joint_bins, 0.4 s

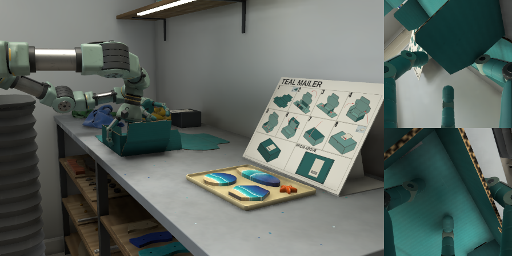R joints 91 13 -106 76 -102 97 91, 498 -41 23, -24 1 -97, -48 87 12, 68, tips 0 -41 146, 37 21 147, -37 21 146. L joints 58 18 -27 46 -111 86 71, 697 95 79, 27 -88 -40, 6 43 -90, 60, tips 0 38 147, 33 -19 147, -33 -18 146. Torso joints 361. Base. Camera 83 -1383 330, 45 88 -18, 89 -46 0

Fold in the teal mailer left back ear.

128 128 128 129 128 128 129 149 128 128 128 128 128 127 128 128 128 107 144 134 187 134 128 112 107 128 128 128 128 128 128 128 128 128 128 128 128 128
